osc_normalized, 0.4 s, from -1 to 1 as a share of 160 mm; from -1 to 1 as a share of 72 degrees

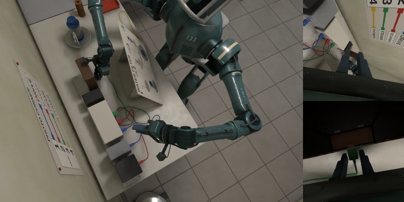R 499 -208 55, 35 -8 -93, -22 -97 0, 29. L 567 206 302, 43 -72 -55, 21 -52 83, 19. Base. Camera 692 339 1134, -28 -21 -94, -74 67 7

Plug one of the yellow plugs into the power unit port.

[-0.028, -0.045, 0.177, 0.011, 0.009, 0.000, 0.48, 0.000, 0.000, 0.000, 0.000, 0.000, 0.000, 0.66, 0.000, 0.000, 0.000]
